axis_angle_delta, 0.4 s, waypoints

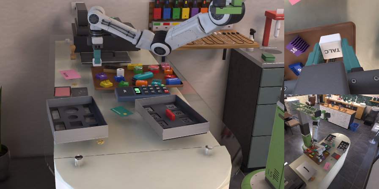R 809 -401 1067, 0 0 -100, 1 -100 0, 39. Base. Camera 951 1457 1660, -18 -90 -38, -98 19 3

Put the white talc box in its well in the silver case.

position: 1.4 6.4 2.8; rotation: 0.00 0.01 1.00 20.5; gripper: 3.4
base: 0.0 0.0 0.0
